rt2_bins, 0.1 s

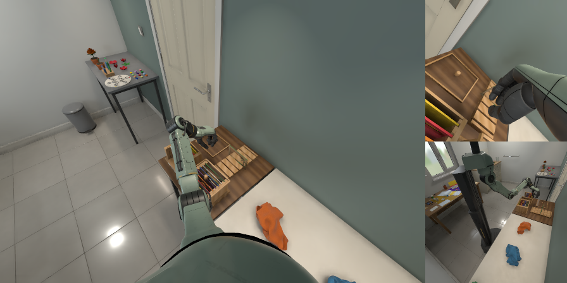R 695 223 185, -1 -25 -97, 85 -52 12, 11, tips 19 41 148, 31 71 150, 8 72 150, -13 48 80. Base. Head 17 47. Camera 106 23 889, 65 19 -74, 29 -96 0

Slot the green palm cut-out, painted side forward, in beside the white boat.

0 137 105 123 122 131 128 231 128 128 128 128 128 128 128 128 128 128 128 128 128 128 128 128 128
